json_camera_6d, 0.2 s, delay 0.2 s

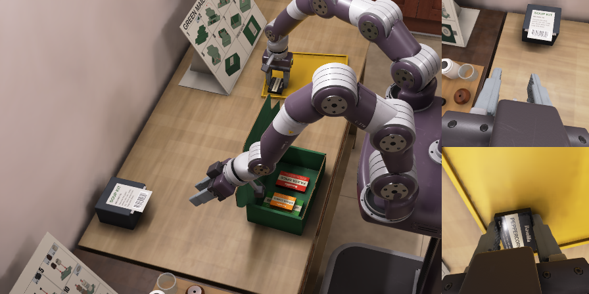R 196 -224 2145, 8 66 75, 95 18 -26, 49. L -56 120 1596, -69 42 59, 26 -62 74, 40. Base. Camera 1489, -7 -66 -75
{"right": {"position": [0.196, -0.224, 2.145], "rotation": [0.307, -0.727, 0.615, 0.949, 0.182, -0.258], "gripper": 0.049}, "left": {"position": [-0.056, 0.120, 1.596], "rotation": [-0.677, -0.663, -0.320, 0.260, -0.622, 0.739], "gripper": 0.040}, "base": [0.000, 0.000, 0.000]}

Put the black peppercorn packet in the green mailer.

{"right": {"position": [0.198, -0.244, 2.104], "rotation": [0.274, -0.732, 0.624, 0.959, 0.155, -0.238], "gripper": 0.046}, "left": {"position": [-0.056, 0.120, 1.596], "rotation": [-0.677, -0.663, -0.320, 0.260, -0.622, 0.738], "gripper": 0.040}, "base": [0.000, 0.000, 0.000]}
